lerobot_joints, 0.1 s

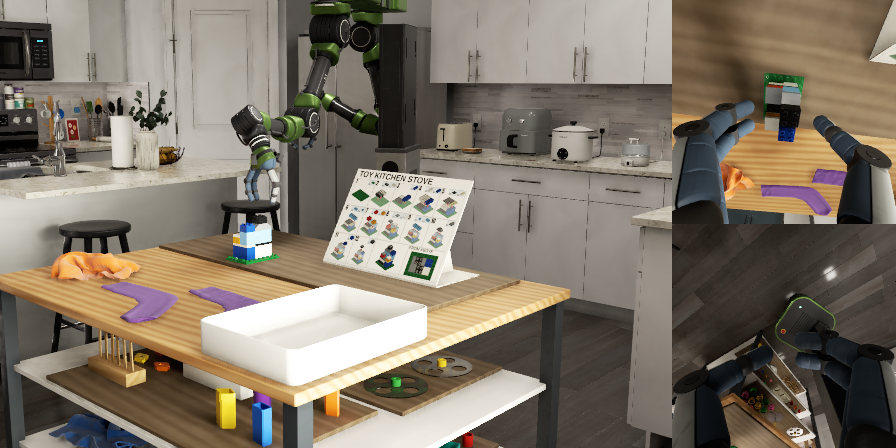R joints 0 -23 141 23 -85 147, 346 -174 1121, 0 0 -100, -79 -62 0, 21, tips 0 -19 129, 12 18 131, -12 18 131. L joints 82 29 71 144 87 70, 96 805 1064, 2 -2 -100, -90 43 -3, 65, tips 0 42 145, 12 -40 147, -12 -40 146. Torso joints 835. Base. Camera -858 3006 1410, 31 -94 -18, -95 -31 0
{"right_j1.pos": -0.1, "right_j2.pos": -22.8, "right_j3.pos": 140.7, "right_j4.pos": 23.4, "right_j5.pos": -85.0, "right_j6.pos": 147.0, "right_grip.pos": 16, "right_thumb_x.pos": 0.0, "right_thumb_y.pos": -19.4, "right_thumb_z.pos": 129.3, "right_index_x.pos": 11.5, "right_index_y.pos": 18.5, "right_index_z.pos": 130.8, "right_middle_x.pos": -11.5, "right_middle_y.pos": 18.4, "right_middle_z.pos": 130.7, "left_j1.pos": 82.4, "left_j2.pos": 29.3, "left_j3.pos": 70.6, "left_j4.pos": 143.7, "left_j5.pos": 87.3, "left_j6.pos": 69.9, "left_grip.pos": 52, "left_thumb_x.pos": 0.0, "left_thumb_y.pos": 41.9, "left_thumb_z.pos": 145.3, "left_index_x.pos": 11.5, "left_index_y.pos": -40.5, "left_index_z.pos": 146.5, "left_middle_x.pos": -11.5, "left_middle_y.pos": -40.5, "left_middle_z.pos": 146.3, "t1.pos": 835.5, "forward.pos": 0.0, "left.pos": 0.0, "turn_left.pos": 0.0}

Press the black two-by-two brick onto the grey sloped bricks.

{"right_j1.pos": -0.1, "right_j2.pos": -22.8, "right_j3.pos": 140.7, "right_j4.pos": 23.5, "right_j5.pos": -85.0, "right_j6.pos": 147.0, "right_grip.pos": 16, "right_thumb_x.pos": 0.0, "right_thumb_y.pos": -19.0, "right_thumb_z.pos": 128.9, "right_index_x.pos": 11.5, "right_index_y.pos": 18.4, "right_index_z.pos": 130.4, "right_middle_x.pos": -11.5, "right_middle_y.pos": 18.1, "right_middle_z.pos": 130.7, "left_j1.pos": 81.8, "left_j2.pos": 21.7, "left_j3.pos": 85.6, "left_j4.pos": 143.5, "left_j5.pos": 93.7, "left_j6.pos": 65.8, "left_grip.pos": 55, "left_thumb_x.pos": 0.0, "left_thumb_y.pos": 44.0, "left_thumb_z.pos": 145.3, "left_index_x.pos": 11.5, "left_index_y.pos": -42.7, "left_index_z.pos": 146.4, "left_middle_x.pos": -11.5, "left_middle_y.pos": -42.7, "left_middle_z.pos": 146.2, "t1.pos": 835.5, "forward.pos": 0.2, "left.pos": -0.1, "turn_left.pos": 0.0}
